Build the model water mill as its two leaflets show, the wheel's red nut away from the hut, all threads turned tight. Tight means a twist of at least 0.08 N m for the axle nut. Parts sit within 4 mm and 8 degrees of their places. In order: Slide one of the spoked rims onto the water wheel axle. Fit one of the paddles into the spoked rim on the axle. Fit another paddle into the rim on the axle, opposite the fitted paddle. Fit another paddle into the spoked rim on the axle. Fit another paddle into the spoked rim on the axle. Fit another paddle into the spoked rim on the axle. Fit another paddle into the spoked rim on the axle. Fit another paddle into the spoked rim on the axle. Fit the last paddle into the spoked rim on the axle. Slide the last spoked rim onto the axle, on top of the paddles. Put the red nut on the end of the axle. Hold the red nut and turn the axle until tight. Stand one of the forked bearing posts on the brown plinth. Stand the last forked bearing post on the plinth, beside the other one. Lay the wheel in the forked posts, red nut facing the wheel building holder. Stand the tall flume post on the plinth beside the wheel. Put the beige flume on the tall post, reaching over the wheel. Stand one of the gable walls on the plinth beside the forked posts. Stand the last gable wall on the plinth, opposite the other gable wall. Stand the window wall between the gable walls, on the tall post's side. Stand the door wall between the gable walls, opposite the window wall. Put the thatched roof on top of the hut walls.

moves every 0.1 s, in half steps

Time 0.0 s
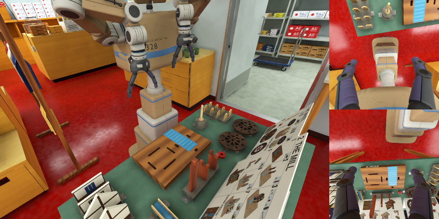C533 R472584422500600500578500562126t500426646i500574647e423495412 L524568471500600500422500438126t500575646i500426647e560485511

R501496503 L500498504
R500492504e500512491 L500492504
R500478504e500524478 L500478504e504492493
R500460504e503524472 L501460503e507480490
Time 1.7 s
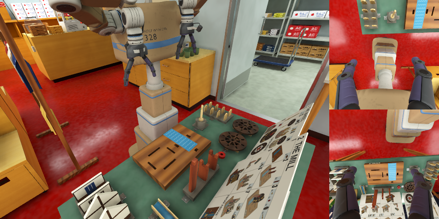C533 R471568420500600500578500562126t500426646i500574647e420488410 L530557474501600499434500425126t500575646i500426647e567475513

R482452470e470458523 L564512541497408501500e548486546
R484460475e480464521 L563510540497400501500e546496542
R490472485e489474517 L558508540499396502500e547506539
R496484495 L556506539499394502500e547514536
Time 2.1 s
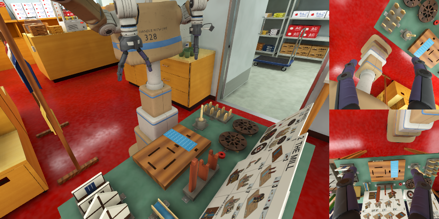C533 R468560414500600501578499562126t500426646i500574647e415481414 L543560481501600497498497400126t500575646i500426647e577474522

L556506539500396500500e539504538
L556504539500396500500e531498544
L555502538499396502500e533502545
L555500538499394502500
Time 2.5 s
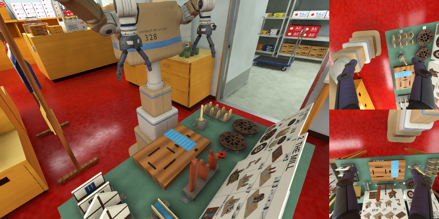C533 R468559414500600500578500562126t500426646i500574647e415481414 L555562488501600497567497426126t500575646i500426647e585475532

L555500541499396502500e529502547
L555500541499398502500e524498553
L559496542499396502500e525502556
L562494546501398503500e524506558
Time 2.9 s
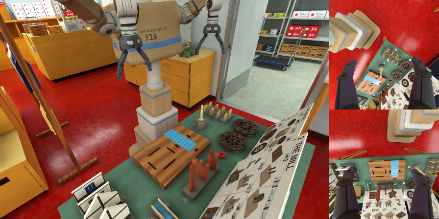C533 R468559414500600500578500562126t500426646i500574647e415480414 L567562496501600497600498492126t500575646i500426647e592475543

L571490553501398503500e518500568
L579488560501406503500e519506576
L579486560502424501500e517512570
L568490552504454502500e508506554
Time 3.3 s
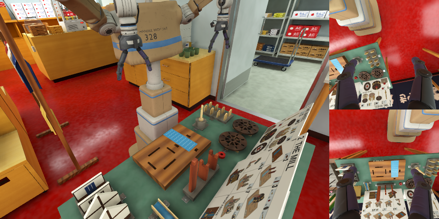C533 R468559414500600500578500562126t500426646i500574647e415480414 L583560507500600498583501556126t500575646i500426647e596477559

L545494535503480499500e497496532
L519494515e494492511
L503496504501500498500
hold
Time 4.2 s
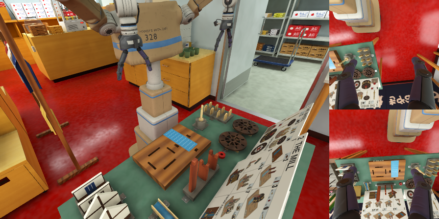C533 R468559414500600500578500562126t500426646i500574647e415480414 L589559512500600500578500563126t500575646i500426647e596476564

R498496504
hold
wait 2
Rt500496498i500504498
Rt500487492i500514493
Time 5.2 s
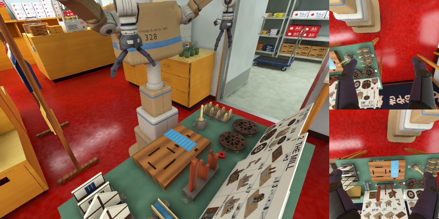C533 R468559415500600500578500562126t500400628i500599631e415480414 L589559512500600500578500563126t500575646i500426647e596476564

hold
hold
hold
B500498504
B501495511
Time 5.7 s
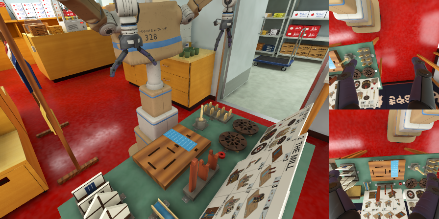C533 R468559414500600500578500563126t500398626i500602629e415480414 L589559512500600500577500563126t500575646i500426647e596476565

B501491520
B501488529
B502484537
B503480546
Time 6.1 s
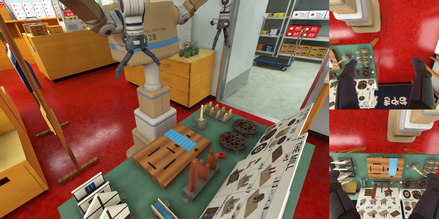C533 R474559410500600500572500570126t500398626i500602629e421480406 L585559518500600500571500570126t500575646i500426647e589476570

B504477553
B504474561
B504472566
R496498503498500499500 B505468573
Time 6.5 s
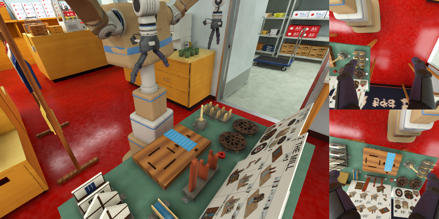C533 R488559403500600500558500581126t500398626i500602629e435480390 L577559529500600500558500582126t500575646i500426647e572476581

B506467576
B506465582
L498498499 B506465582
B506464584
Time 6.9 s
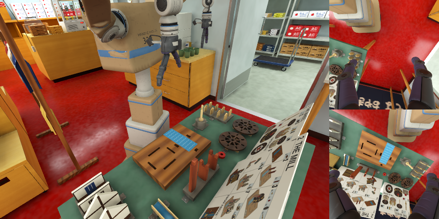C533 R507559397500600500537500593126t500398626i500602629e458480372 L564559541500600500537500593126t500575646i500426647e548476590

B507463585
B507462586
B506464584
B506465583
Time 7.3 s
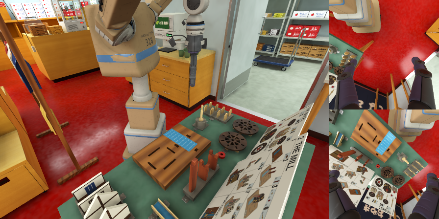C533 R528559396500600500513500599126t500398626i500602629e486480360 L548559549500600500513500599126t500575646i500426647e520476593

B506466579
B506468574
B505469570
B504472565
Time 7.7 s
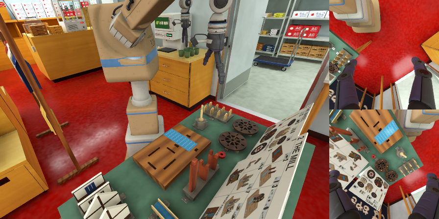C533 R545559399500600500492500600126t500398626i500602629e513480355 L532559553500600500491500600126t500575646i500426647e495476590

B504475559
B504478551
B503481543
B502485535
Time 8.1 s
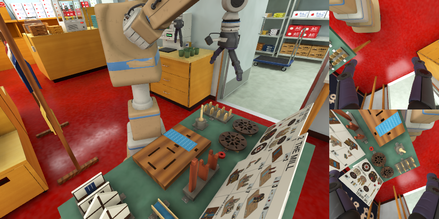C533 R557559403500600500478500597126t500398626i500602629e532480355 L522559554500600500477500597126t500575646i500426647e479476584

B501489527
B501492517
B500496508
hold
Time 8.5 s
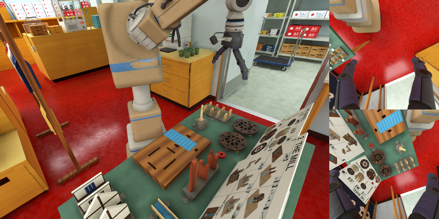C533 R560559405500600500474500596126t500398626i500602629e539480356 L519559554500600500473500596126t500575646i500426647e473476582

hold
hold
hold
hold
R512518504t500510508i500489507e509502514
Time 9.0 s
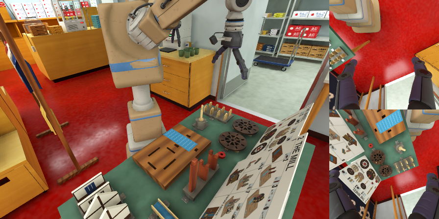C533 R560559405500600500474500596126t500398626i500602629e539480356 L518559554500600500473500596126t500575646i500426647e473476582

R530542511t500512510i500487508
R548566521500504496500t500511509i500487508
R561586525500508491500t500510508i500490507
R569598527502512488500t500507504i500491504
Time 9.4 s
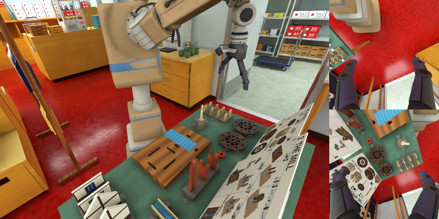C533 R569572408502600499476501597126t500412638i500587638e546486363 L519559554500600500473500596126t500575646i500426647e473476582

R569598527504514484500t500504503i500496503
R569598527503516481500t500508503i500488505e538558547
R569600527504518480500t500517507i500474509e535562550
R571598528504518480500t500502501i500497502e531574548
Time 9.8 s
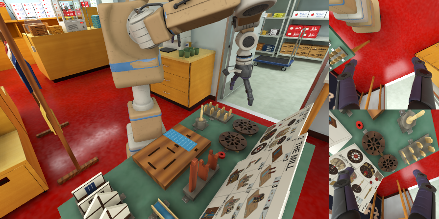C533 R585593414512599499487502599126t500424644i500572645e554498372 L518559554500600500473500596126t500575646i500426647e473476582

R570600530504516480500t500494498i500509497
R568602529505514482500t500490496i500516494
R563602526504512484500e512596549 Le504500497
R551602520504508488500i500504498e505592550
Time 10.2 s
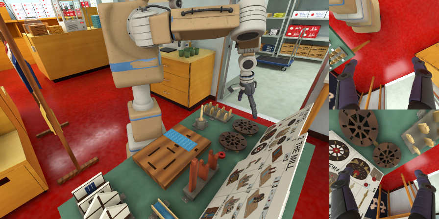C533 R600615420523597499498501600126t500417641i500582642e559516383 L519559554500600500473500596126t500575646i500426647e473476582

R535596516502504492500e497584548
R518572509503502495500e495562536
R504548502
R498524499
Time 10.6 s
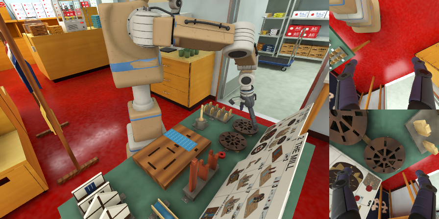C533 R605631422525597500500500600126t500417641i500583641e558529390 L519559555500600500473500596126t500575646i500426647e473476582

R498508499
R498500499e499516502
Re498514499
hold
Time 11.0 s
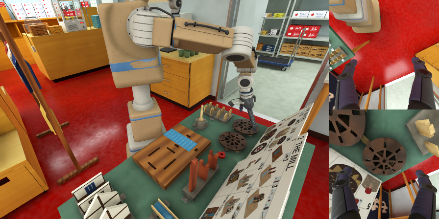C533 R605633422526597500500500600126t500417641i500583641e558531390 L518559555500600500473500596126t500575646i500426647e473476582

hold
hold
R498512499
R498526499
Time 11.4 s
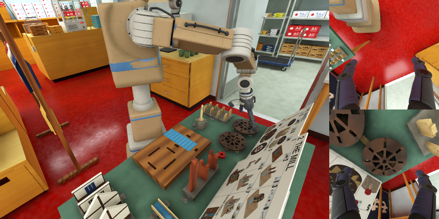C533 R605635423526597500500500600126t500417641i500583641e558532390 L518559554500600500473500596126t500575646i500426647e473476582

R496534498
R496536498
R498534499
R498528499t500507504i500495503
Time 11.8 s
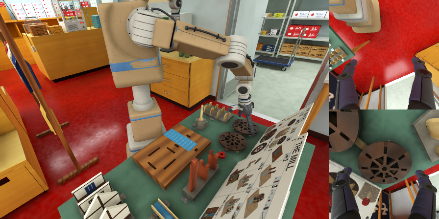C533 R605643422526597500500500600126t500417641i500583641e556538393 L518559554500600500473500596126t500575646i500426647e473476582

R498516499
Ri500495503
R496498498t500503502i500495503
Ri500495503
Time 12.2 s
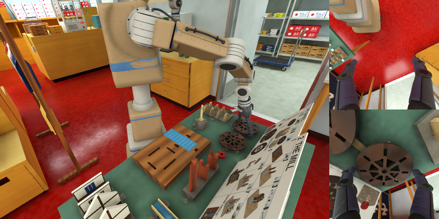C533 R605644422526597500500500600126t500424645i500576645e555540394 L518559555500600500473500596126t500575646i500426647e473476582

Rt500502501i500495502
Rt500504501i500494501
Rt500504500i500495500
Ri500501500
Rt500503502i500494503
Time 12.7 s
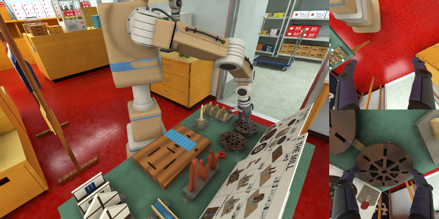C533 R605644422526597500500500600126t500428646i500573646e555540394 L518559555500600500473500596126t500575646i500426647e473476582

Rt500507503i500485505
Rt500510504i500478505
Ri500481504
Rt500512504
R496496498
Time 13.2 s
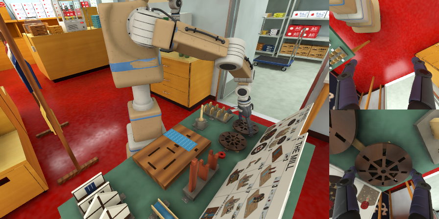C533 R605644422526597500500500600126t500427647i500569648e555540394 L518559555500600500473500596126t500575646i500426647e473476582

R496484498
R496468498
R491448500
R478432502500496500500
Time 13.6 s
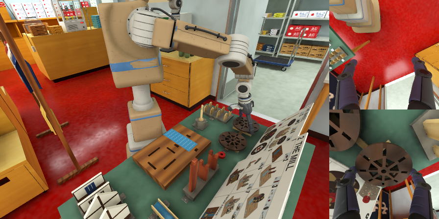C533 R604639423526597500500500600126t500428647i500570648e557536391 L519559555500600500473500596126t500575646i500426647e473476582

R454418505499488502500
R430408508498478504500e510428455
R414408513498464504500
R405414513497452505500
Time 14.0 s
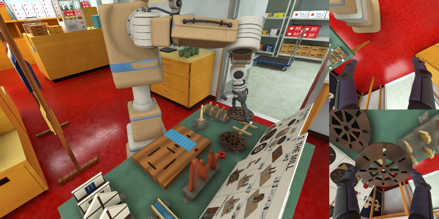C533 R592621425525597504485500599125t500428647i500570648e558522381 L518559554500600500473500596126t500575646i500426647e472476582

R399418515498438504500
R398426514499428502500
R405448513502432501500
R416468510503440499500e492478476
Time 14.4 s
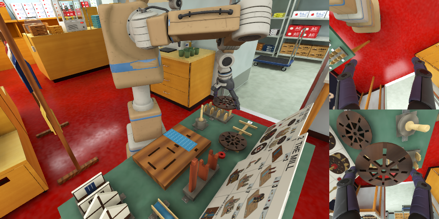C533 R572607429521597514442501582125t500428647i500570648e557512372 L518559554500600500473500596126t500575646i500426647e473476582

R445496505502464501500
R474514502500484500500
R491516500499496502500
hold
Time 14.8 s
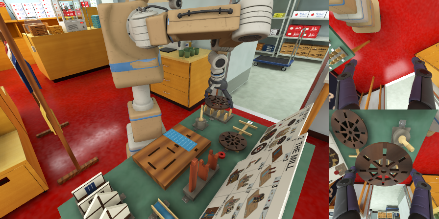C533 R565608430519597518429501571125t500428647i500570648e556512371 L519559554500600500473500596126t500575646i500426647e473476582

hold
R496498498
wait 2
R498498499
hold
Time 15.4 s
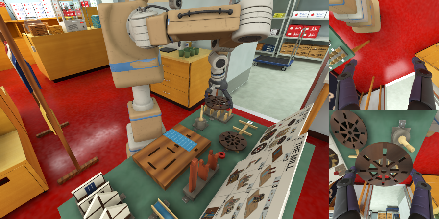C533 R565608430518597518430500571125t500428647i500570648e556513371 L518559554500600500473500596126t500575646i500426647e473476582

hold
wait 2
R480498503
R461498505
R447498506
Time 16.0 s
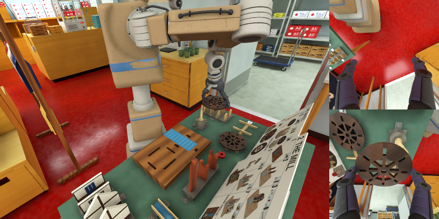C533 R560608430519597518430500571125t500428647i500570648e557513372 L518559554500600500473500596126t500575646i500426647e473476582

R443500506
R442500508
R444502507
R454508505
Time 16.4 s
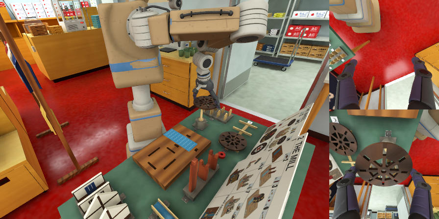C533 R549609432519597518430500571125t500428647i500570648e558514378 L518559554500600500473500596126t500575646i500426647e473476582

R467512503
R484510501
R494508499
R497506496
